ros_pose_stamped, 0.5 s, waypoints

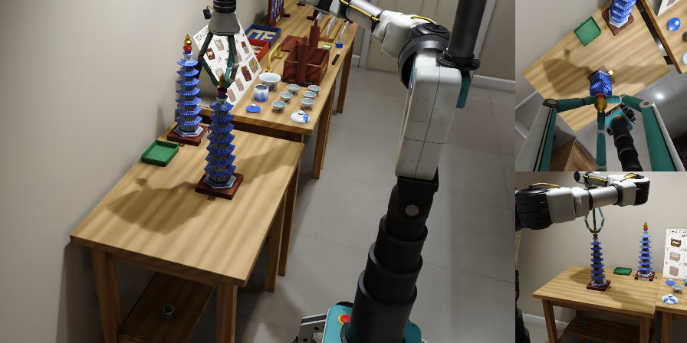R 556 -183 357, 0 0 -100, -92 -39 0, 20, tips 0 -17 198, 14 8 199, -14 8 199. Base. Camera 152 1132 979, 18 -81 -55, -97 -25 6
pose: {position: {x: 0.5561, y: -0.1827, z: 0.3568}, orientation: {x: -0.833, y: 0.553, z: 0.000, w: 0.000}}
gripper: {position: 0.0205}
thumb: {thumb_x: 0.0000, thumb_y: -0.0170, thumb_z: 0.1985}
index: {index_x: 0.0142, index_y: 0.0080, index_z: 0.1991}
middle: {middle_x: -0.0143, middle_y: 0.0084, middle_z: 0.1992}
base: {forward: 0.0000, left: 0.0000, turn_left: 0.000}

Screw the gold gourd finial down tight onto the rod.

pose: {position: {x: 0.5559, y: -0.1829, z: 0.3564}, orientation: {x: -0.465, y: 0.885, z: 0.001, w: 0.001}}
gripper: {position: 0.0056}
thumb: {thumb_x: 0.0000, thumb_y: -0.0054, thumb_z: 0.1946}
index: {index_x: -0.0022, index_y: -0.0010, index_z: 0.1926}
middle: {middle_x: 0.0021, middle_y: -0.0014, middle_z: 0.1922}
base: {forward: -0.0001, left: 0.0000, turn_left: 0.000}
